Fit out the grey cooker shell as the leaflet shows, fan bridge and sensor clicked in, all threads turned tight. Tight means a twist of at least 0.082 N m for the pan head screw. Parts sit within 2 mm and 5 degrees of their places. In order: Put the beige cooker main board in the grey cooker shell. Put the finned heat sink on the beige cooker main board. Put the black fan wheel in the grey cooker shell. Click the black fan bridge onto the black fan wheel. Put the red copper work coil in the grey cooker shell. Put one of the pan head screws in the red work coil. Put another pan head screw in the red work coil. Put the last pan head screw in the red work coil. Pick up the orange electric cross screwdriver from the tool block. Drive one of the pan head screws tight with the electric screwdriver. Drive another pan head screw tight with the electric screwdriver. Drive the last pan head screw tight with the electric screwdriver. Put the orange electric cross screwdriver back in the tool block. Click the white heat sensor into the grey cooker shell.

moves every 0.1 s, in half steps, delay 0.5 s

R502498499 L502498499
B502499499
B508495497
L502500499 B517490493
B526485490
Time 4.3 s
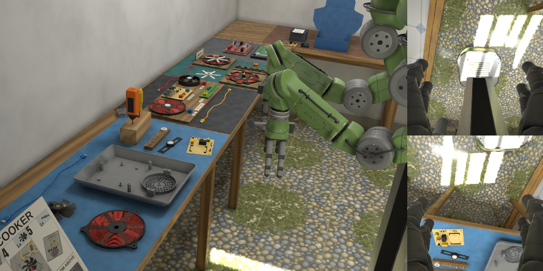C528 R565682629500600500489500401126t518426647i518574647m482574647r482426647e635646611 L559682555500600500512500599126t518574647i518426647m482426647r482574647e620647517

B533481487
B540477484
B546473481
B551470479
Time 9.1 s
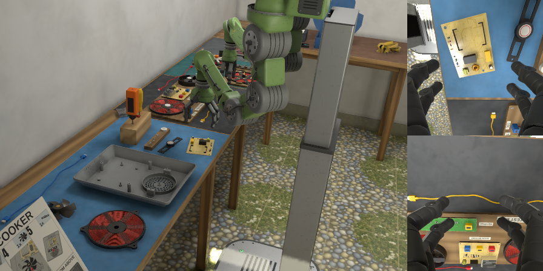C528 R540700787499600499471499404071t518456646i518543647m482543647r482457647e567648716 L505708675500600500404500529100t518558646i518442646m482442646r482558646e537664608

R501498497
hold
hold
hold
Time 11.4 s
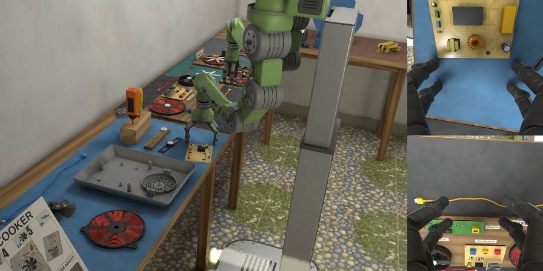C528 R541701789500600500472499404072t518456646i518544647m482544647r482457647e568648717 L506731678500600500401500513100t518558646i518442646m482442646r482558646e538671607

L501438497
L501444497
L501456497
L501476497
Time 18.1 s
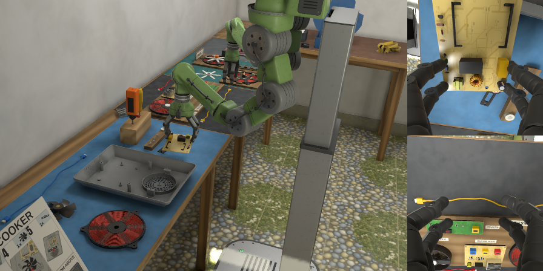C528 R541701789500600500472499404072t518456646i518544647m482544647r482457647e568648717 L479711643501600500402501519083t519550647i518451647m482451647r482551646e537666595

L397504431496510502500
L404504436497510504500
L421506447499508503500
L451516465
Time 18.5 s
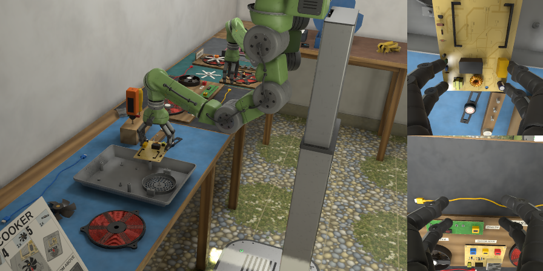C528 R541701789500600500472499404072t518456646i518544647m482544647r482457647e568648717 L456713628501600500404501526083t519550647i518451647m482451647r482551646e525664596

L478526485499502503500
L495520496
hold
hold
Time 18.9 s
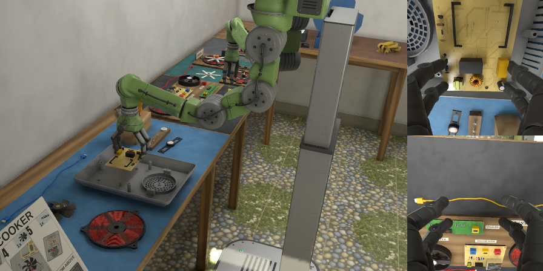C528 R541701789500600500472500404072t518456646i518544647m482544647r482457647e568648717 L436714615501600499406501533083t519550647i518451647m482451647r482551646e510660595

hold
hold
hold
L500510500
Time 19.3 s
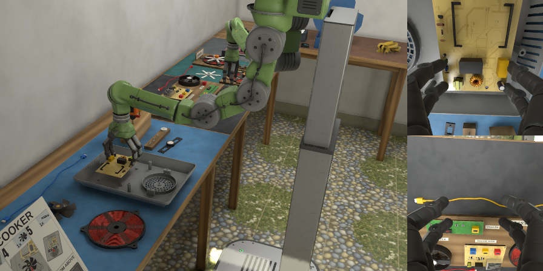C528 R541701789500600500472500404072t518456646i518544647m482544647r482457647e568648717 L433718613500600499406501534083t519550647i518451647m482451647r482551646e508660595

L502524499501502502500
L502528499
L502522499502502499500
L502512499
hold
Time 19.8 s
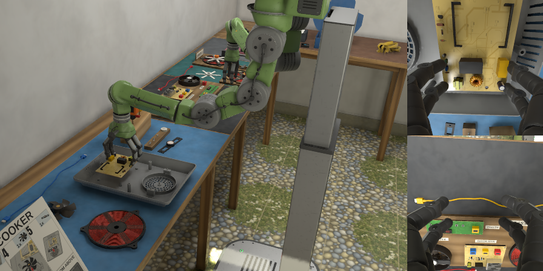C528 R541701789500600500472500404072t518456646i518544647m482544647r482457647e568648717 L433719613500600499406501534083t519550647i518451647m482451647r482551646e508660595

hold
hold
L504502498
L504508498499500503500
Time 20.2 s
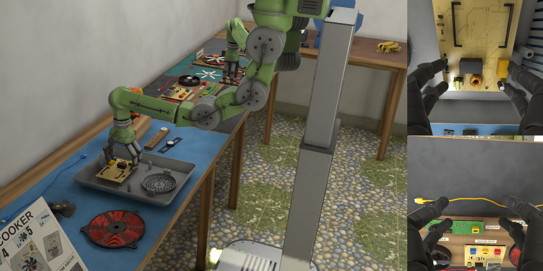C528 R541701789500600500472500404072t518456646i518544647m482544647r482457647e568648717 L433724613501600499406501535083t519550647i518451647m482451647r482551646e508662595

L503510496
L501510497
hold
L502500499
hold
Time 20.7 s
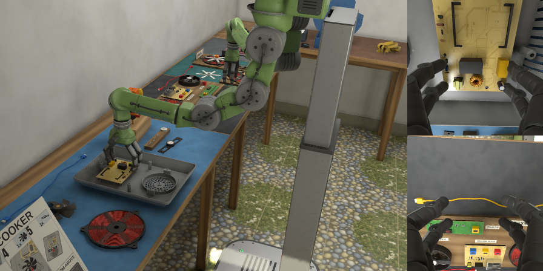C528 R541701789500600500472499404072t518456646i518544647m482544647r482457647e568648717 L433725613500600499406500535083t519550647i518451647m482451647r482551646e509662595

hold
hold
hold
L501500497500500500500t500495500i500510500m500511500r500487500
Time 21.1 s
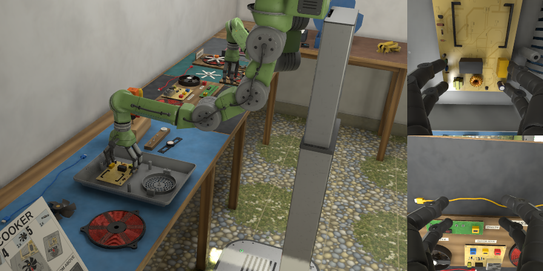C528 R541701789500600500472499404072t518456646i518544647m482544647r482457647e568648717 L433727613499600499406500535083t519550647i518451647m482451647r482551646e509663595

Lt501500500i500500501m500501500r500500501
Lt500501500i500499500m500499500r500501500
Lt500502500i500498500m500498500r500502500
Lt500502500i500498500m500497500r500502500
Lt500503500i500498500m500496500r500503500
Lt500504500i500497500m500495500
Lm500495500
Lm500496500
Lm500498500
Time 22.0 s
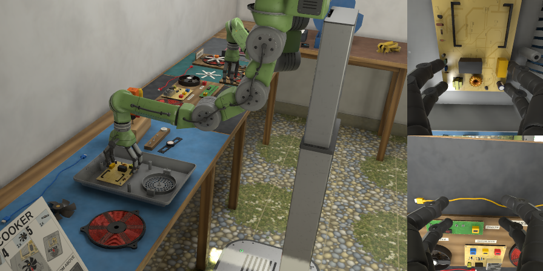C528 R541701789500600500472499404072t518456646i518544647m482544647r482457647e568648717 L433727613500600499406500535088t519552647i518448647m482449647r482553647e509662595

Lm500501500
hold
hold
hold
L502490499
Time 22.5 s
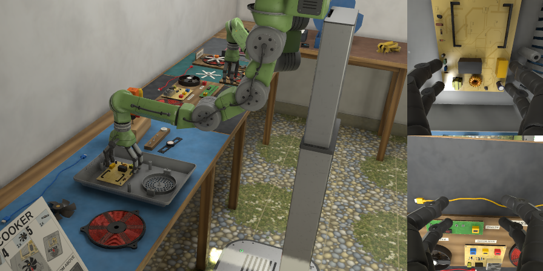C528 R541701789500600500472499404072t518456646i518544647m482544647r482457647e568648717 L433727613500600499406500535093t519555647i518446647m482445647r482555647e509663595

L502472499
L501452497
L501438497
L501438497
L502450499
L502470499
L501486497
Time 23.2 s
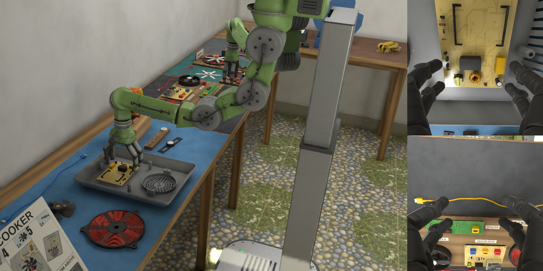C528 R541701789500600500472499404072t518456646i518544647m482544647r482457647e568648717 L433722613499600499406500535094t519555647i518446647m482445647r482555647e509661595

hold
hold
hold
B501500503
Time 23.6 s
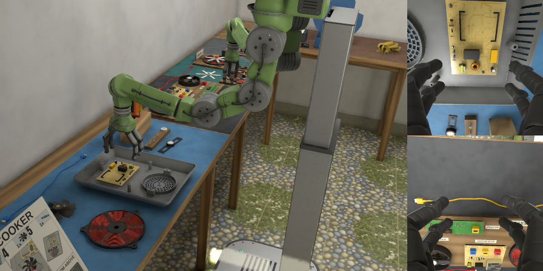C528 R541701789500600500472499404072t518456646i518544647m482544647r482457647e568648717 L433711613499600499406499535094t519555647i518446647m482445647r482555647e508658595

B505501513
B510502528
B514502542
B518503554
B521504563
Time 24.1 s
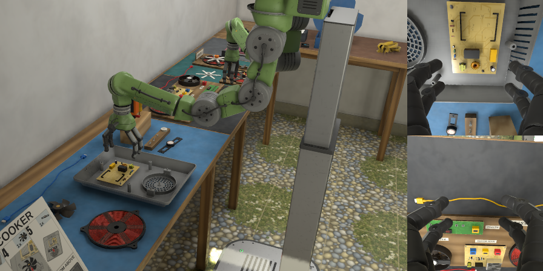C528 R541701789500600500472499404072t518456646i518544647m482544647r482457647e567648717 L433711613499600499406500535094t519555647i518446647m482445647r482555647e508658595

B524505570
B525505573
B524505573
B523505570
